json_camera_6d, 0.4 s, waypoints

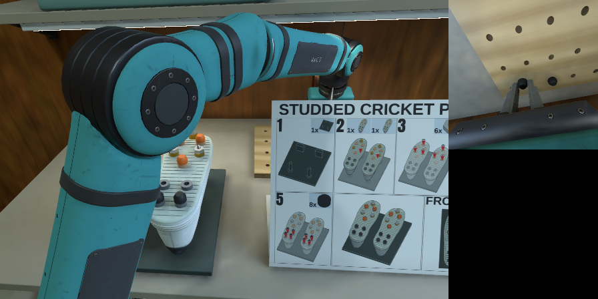R 292 -72 850, 8 68 73, -99 -1 11, 19. Base. Camera 478, -5 -83 -55
{"arm": {"position": [0.292, -0.072, 0.850], "rotation": [-0.082, 0.737, -0.671, -0.993, -0.007, 0.114], "gripper": 0.019}, "base": [0.000, 0.000, 0.000]}

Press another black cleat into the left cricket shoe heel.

{"arm": {"position": [0.161, -0.045, 0.768], "rotation": [-0.099, 0.734, -0.672, -0.988, 0.008, 0.154], "gripper": 0.009}, "base": [0.000, 0.000, 0.000]}
